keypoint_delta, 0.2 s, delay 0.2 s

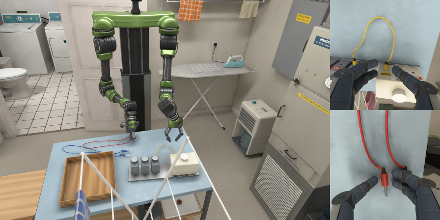R -192 1012 1161, 0 100 0, -28 0 96, 26, tips 0 -22 145, 12 21 147, -12 21 147. L 81 879 1007, -7 99 -15, 99 9 10, 26, tips 0 22 146, 12 -21 146, -12 -21 147. Base. Camera 1889, 2 55 83, 100 -4 0

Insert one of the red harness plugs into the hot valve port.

R500504500497500510502500491t500505500i500495500m500495500 L500500500496500499505501500t500500500i500499500m500500500 B500500500
